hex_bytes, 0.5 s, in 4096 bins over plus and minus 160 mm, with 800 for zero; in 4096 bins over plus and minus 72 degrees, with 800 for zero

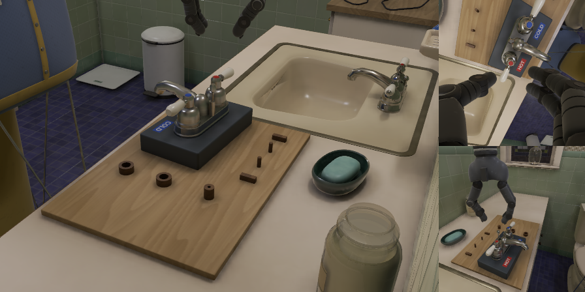R 10 303 949, -7 100 4, -99 -7 15, 50, tips 0 -37 176, 15 35 178, -15 36 178. Camera 543, 1 52 86, 100 -3 0

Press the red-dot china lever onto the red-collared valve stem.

done
